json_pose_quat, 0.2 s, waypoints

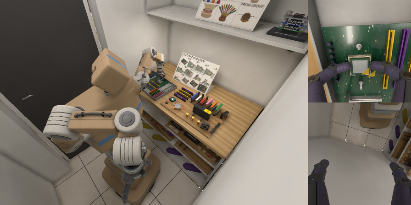R 404 -243 379, 0 0 -100, 0 100 0, 126, tips 0 -74 146, 0 74 147. L -100 746 19, 0 0 -100, -31 -95 -1, 38, tips 0 28 130, 0 -26 130. Base. Camera 560 -347 953, -40 59 -70, 84 54 -3
{"right": {"position": [0.404, -0.243, 0.379], "rotation": [0.001, 0.000, -1.000, 0.000], "gripper": 0.126, "thumb": [0.000, -0.074, 0.146], "index": [0.000, 0.074, 0.147]}, "left": {"position": [-0.100, 0.746, 0.019], "rotation": [0.002, -0.987, 0.158, -0.001], "gripper": 0.038, "thumb": [0.000, 0.028, 0.130], "index": [0.000, -0.026, 0.130]}, "base": [0.000, 0.000, 0.000]}

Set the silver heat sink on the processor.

{"left": {"gripper": 0.046, "thumb": [0.000, 0.031, 0.130], "index": [0.000, -0.031, 0.130]}}
